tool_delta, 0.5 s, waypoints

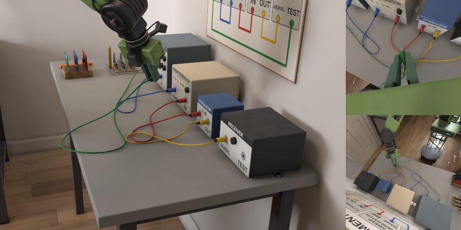R -44 383 1116, 28 87 41, 82 0 -57, 12. Base. Camera 1344, 1 40 92, 100 -2 0

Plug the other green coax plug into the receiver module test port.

R412672479479499536488 B500500500
